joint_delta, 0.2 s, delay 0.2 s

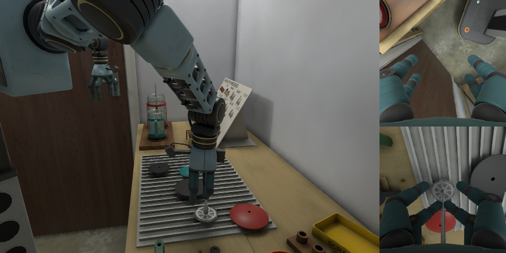R joints 63 106 -106 117 -99 53 148, 238 -462 844, -6 6 -100, 73 69 0, 43, tips 19 -29 131, 19 30 131, -19 9 129, -19 -8 128. L joints 83 62 -88 126 -95 89 -101, 383 203 999, 0 0 -100, -97 -26 0, 80, tips 19 48 131, 19 -48 131, -19 -48 131, -19 48 131. Torso joints 759. Base. Camera -177 -793 1201, 71 62 -32, 66 -76 -1

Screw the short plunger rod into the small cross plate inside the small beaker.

R498499499499505487639501i500500500m500486493r500513493 L500499500500500500500501t500500500i500500500m500500500r500500500
